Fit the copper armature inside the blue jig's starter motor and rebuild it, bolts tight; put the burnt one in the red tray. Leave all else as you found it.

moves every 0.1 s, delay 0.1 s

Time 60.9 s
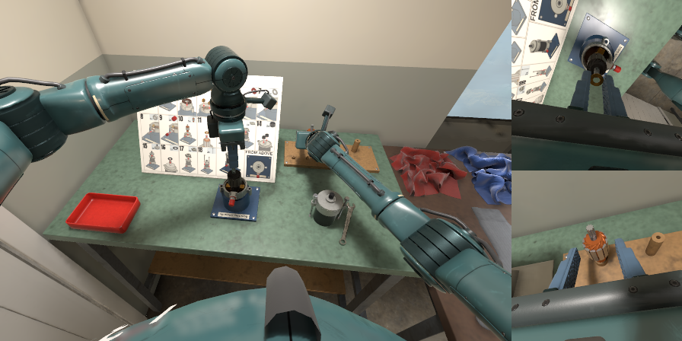C546 R545616409508550586600500491048e568581292 L487595352500600500516500401018e422543315 E506546

R501506509
R501503505
hold
hold
R501500500500500500460
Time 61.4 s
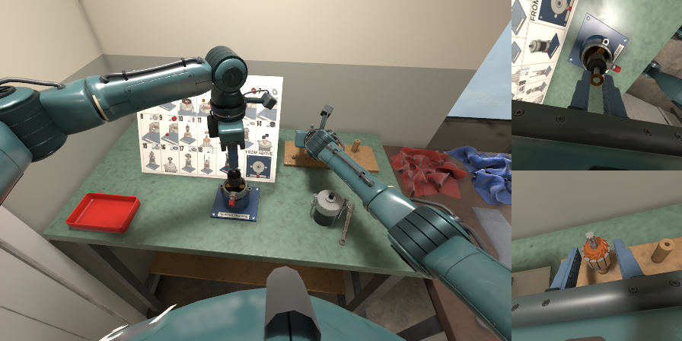C546 R545617412508550587600500491048e565579294 L487595352500600500516500401018e422543315 E506546

R501501500500500500460
R500501500500500500460
R500500500500500500462
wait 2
R500499499
R500494499
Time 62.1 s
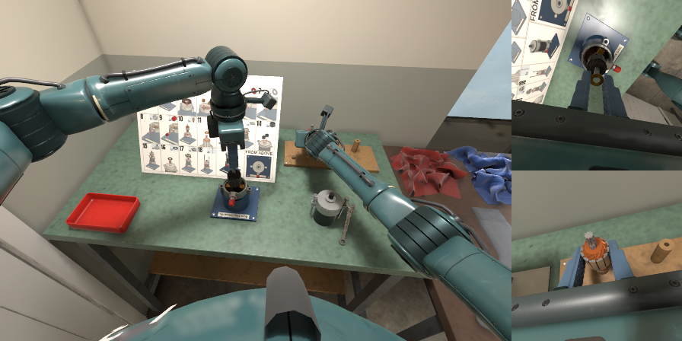C546 R545617412508550587600500491034e565579294 L487595352500600500516500401018e422543315 E506546

R500487500
R500478500
R499475500
R499483500500500500500
hold
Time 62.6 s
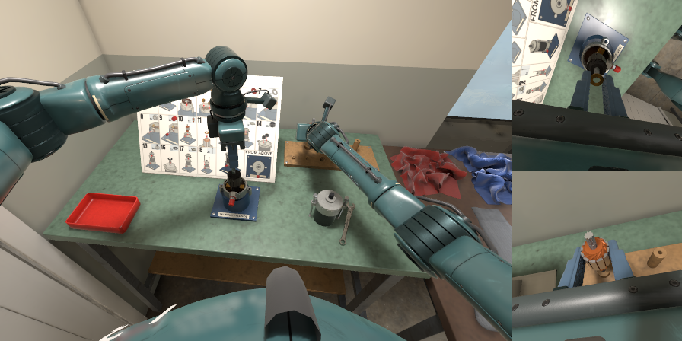C546 R545610412508550586600500491034e568579294 L487595352500600500516500401018e422543315 E506546

hold
hold
R500499500
R498497498
R491484485500497500500
R483472470500493500500e528512486
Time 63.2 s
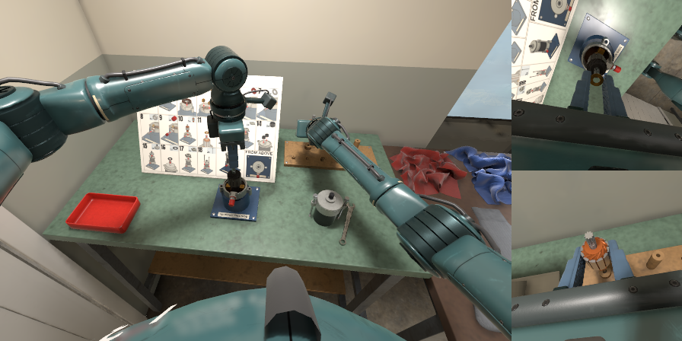C546 R544608410507550586600500491034e568578294 L487595352500600500516500401018e422543315 E506546

R478472459500489500500e533513482
R475481454500486500500e531513479
R475491451500485500500e529513477
R476497449500484500500e527511476
R475500448500484500500e525509476
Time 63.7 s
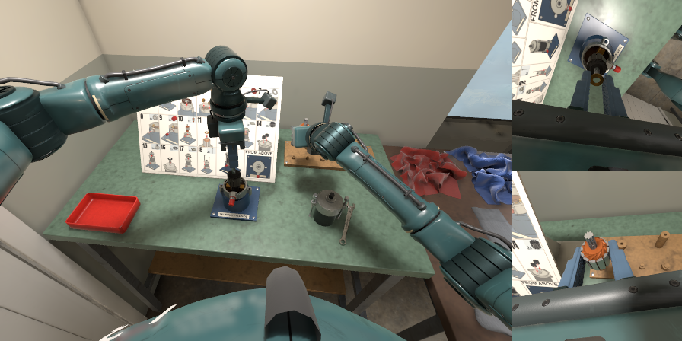C546 R533597387488550586599500514034e584585284 L487595352500600500516500401018e422543315 E506546

R475500448500484500500 L500498500
R475501448500484500500 L500488499
R476501447499484500500 L503476498
R476501447499484500500 L509475494
R475501447500484500500 L516482489
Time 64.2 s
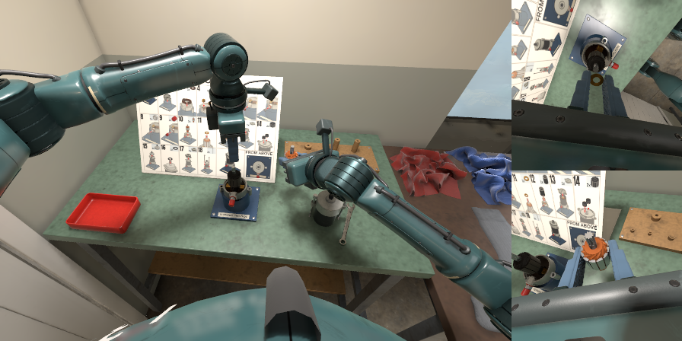C546 R519598355461551577589499545034e598590269 L489588351500600500517500401018e423540315 E506546

R472502449500483500500e514499487 L521491486
R470502455500482500500 L523498484
R471503477500484500500 L524502483
R475503499499488500500 L523503484
R484502506500493500500 L521503486
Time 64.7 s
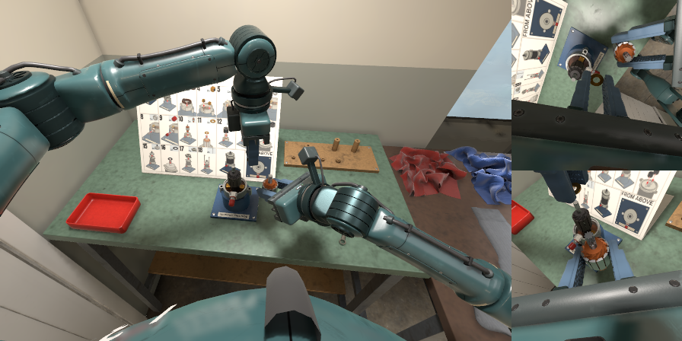C546 R505600338443551564574499567034e601589267 L500586344500600500516500401018e430539317 E506546

R494500503500497500500 L519502488
R499500500 L514501490
L509501494
L504501497
hold
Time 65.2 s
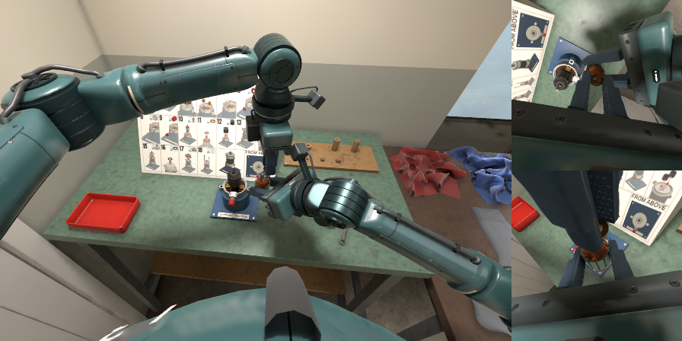C546 R502600340440552561571499570034e599588270 L508587338500600500516500401018e436540318 E506546

hold
hold
L497502500
L494504500500500499500
L492506500e491500499
L493506499499500499500
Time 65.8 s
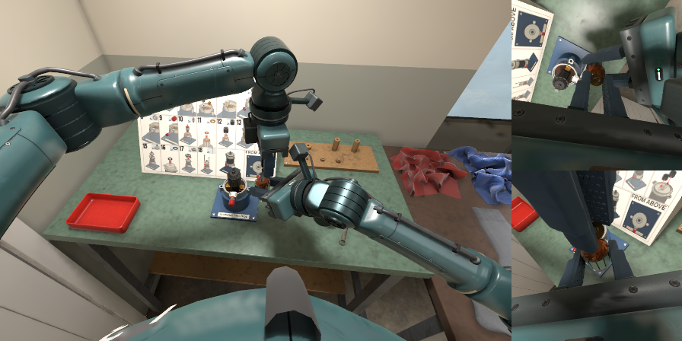C546 R502600340440552561571499570034e599588270 L506588338501600500516500401018e434541318 E506546

L495504499
L499503500
L500505500
L500507500
L500505500
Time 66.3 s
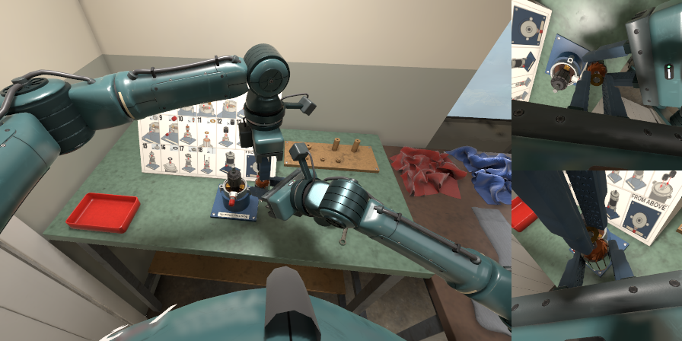C546 R502600340440552561571499570034e599588270 L505591338501600499516499401018e432542317 E506546

L500502500
hold
hold
L500503500
L500507500
L500509500
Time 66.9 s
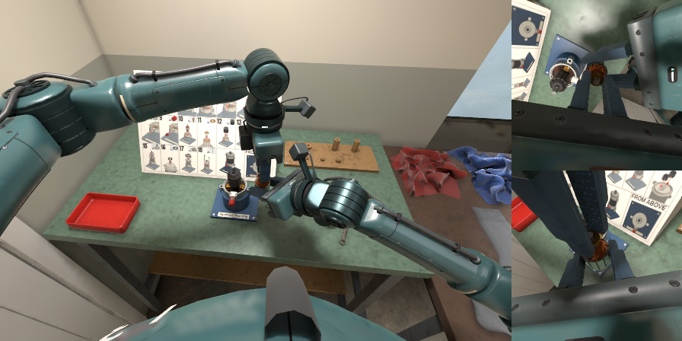C546 R502600340440552561571499570034e599588270 L505592338501600499516499401018e432543317 E506546

L500507500500500500512
L500504499
hold
hold
L500498500500500499500
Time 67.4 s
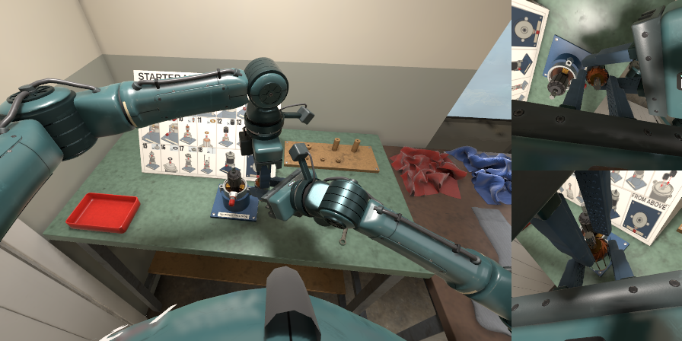C546 R502600340440552561571499570034e599588270 L505595338501600499516499401030e432544317 E506546

L498484500501499498500
L493471500502498495512
R500499499 L481479502505495488500
L470494504508491480520
L464503505509490476500
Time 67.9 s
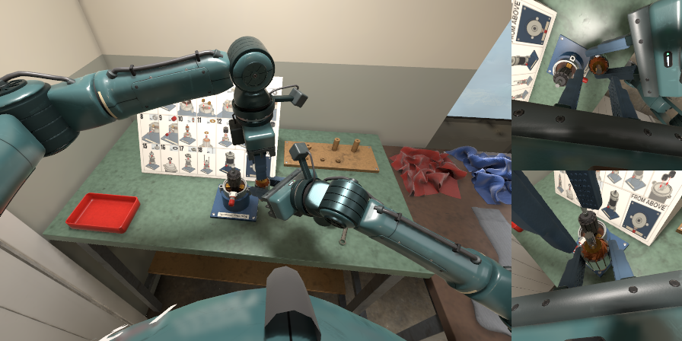C546 R502600340440551561571499570034e599588270 L501587339511599504520501402042e423542315 E506546

L465504506510490475511
L471509507510490475500e438516453
L476514508510489475507
L483520509510489476500
L489524509510490476506
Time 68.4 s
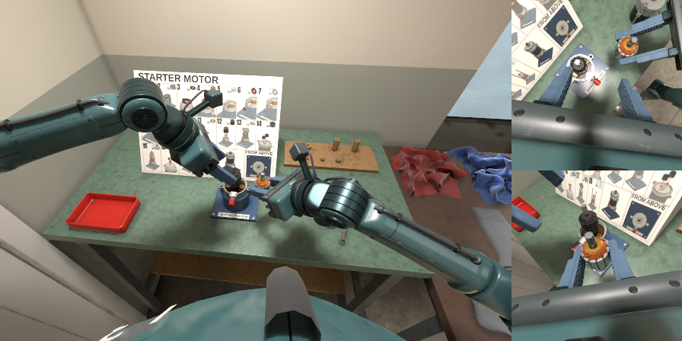C546 R502600340440552561571499570034e600588270 L484591342550582527541505409068e390552293 E506546

L493525509509491478500
L495522509508492481500
L496517507506494486500
L498511504504496491500
L499505502502498495500
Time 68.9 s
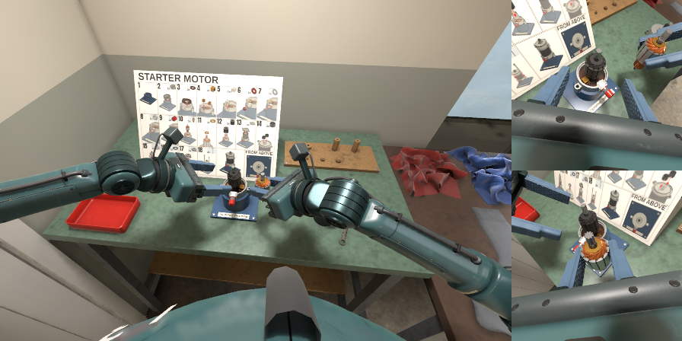C546 R502600340440552561571499570034e600588270 L479603346570554547556501417074e381560278 E506546

hold
hold
hold
L509504506500500500485
L517509511500500500475
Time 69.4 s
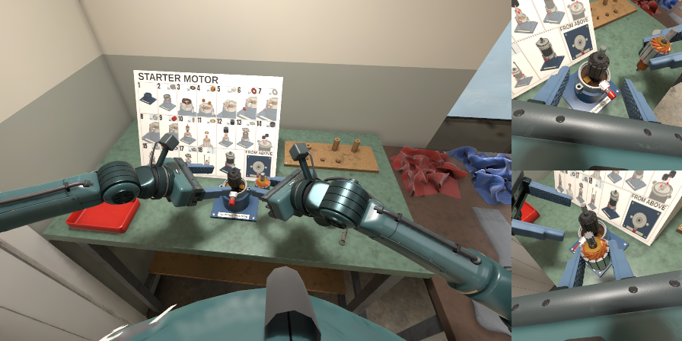C546 R502600340440552561571499570034e600588270 L479604347571550550557500418074e381561276 E506546

L519511513
L516510512500500500485
L513508509
L509506506
L504504503
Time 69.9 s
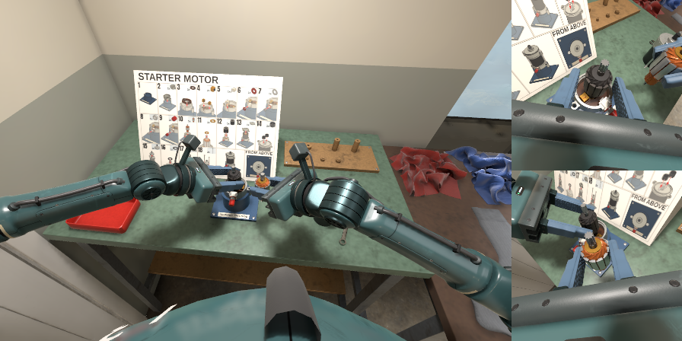C546 R502600340440552561571499570034e599588270 L488609353571550549557500418048e388568283 E506546

hold
hold
L500499499500500500460
L500499500500500500460
L500500500500500500460
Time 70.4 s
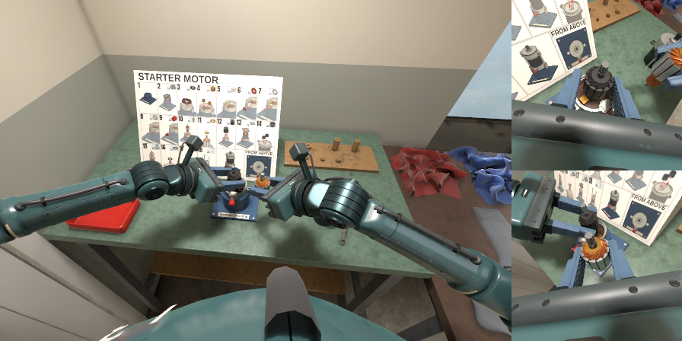C546 R502600340440552561571499570034e600588270 L489610353571550549557500418038e389569284 E506546

L500500500500500500466
hold
L500496500
L500491500
L500485500
L500484500
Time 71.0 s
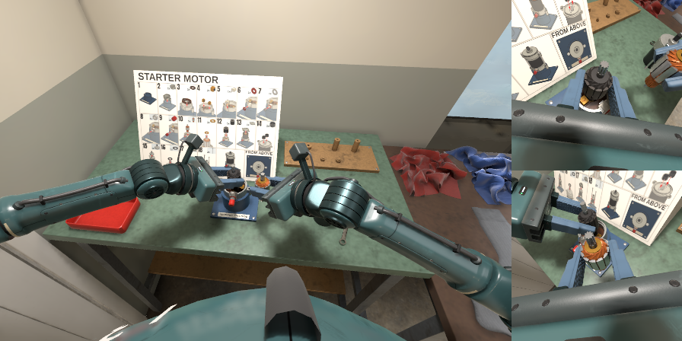C546 R502600340440552561571499570034e600588270 L489608353571550549557500418033e389568284 E506546

L500480500
L500479499
L500485500
hold
L500499500
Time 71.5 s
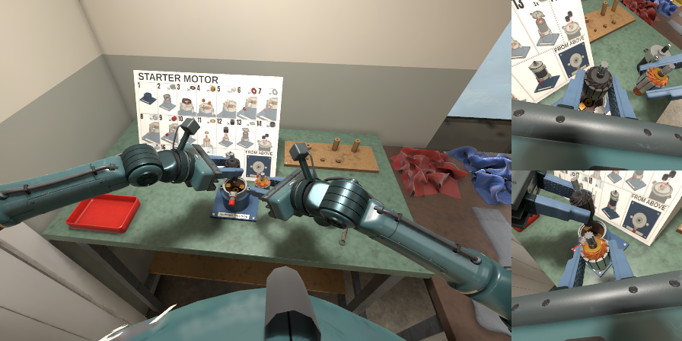C546 R502600340440552561571499570034e600588270 L489600353571550549557500418033e388565285 E506546

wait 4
R500499499
hold
hold
hold
L479499497498504511500
L458499493495508522500
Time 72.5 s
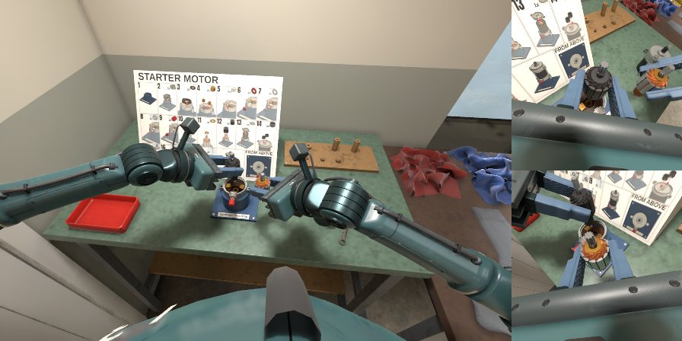C546 R502600339440552561571499570034e600588270 L488600353571552548556500417033e388565284 E506546

L450498491494509525500
L450499490493510526500
L449500491493510526500
R500499500500499501500 L448502492493509526500
R494499504500497501500 L448504492493509526500
